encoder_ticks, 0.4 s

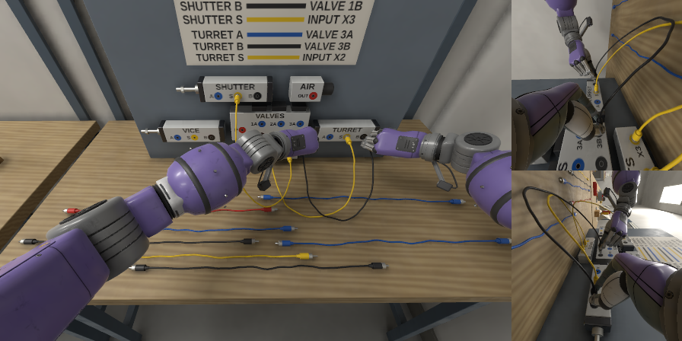R joints 72 47 -42 54 -49 50 39, 678 -320 122, 83 12 -55, -1 98 20, 1, tips 14 36 125, 16 59 126, 7 44 64, -10 43 57. L joints 80 8 -66 68 35 -21 -42, 677 -125 127, 83 -10 -55, -1 98 -20, 2, tips 16 -35 124, 16 -58 126, 7 -45 64, -10 -43 57. Torso joints 440. Base. Head 0 45. Camera 164 0 527, 71 0 -70, 0 -100 0
2865,2580,1571,2663,1488,2616,2490,1,14,36,125,16,59,126,7,44,64,-10,43,57,2957,2143,1302,2821,2448,1807,1570,2,16,-35,124,16,-58,126,7,-45,64,-10,-43,57,440,0,0,2048,2048,2556

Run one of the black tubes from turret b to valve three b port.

2894,2554,1568,2602,1483,2650,2466,0,15,45,122,17,50,123,7,44,64,-10,43,57,2996,2142,1256,2779,2525,1845,1540,0,17,-43,122,17,-51,124,7,-45,64,-10,-43,57,440,0,0,2048,2048,2556
